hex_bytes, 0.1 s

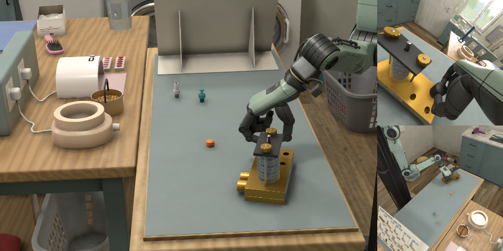R 169 734 1386, 1 100 -2, -99 1 12, 17, tips 22 31 130, 23 80 131, 8 53 85, -14 50 75. Base. Camera 808, -1 44 90, 100 3 0

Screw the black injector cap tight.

800800800800800800CF37F37F67FE8038127FE800800800800800800800800800
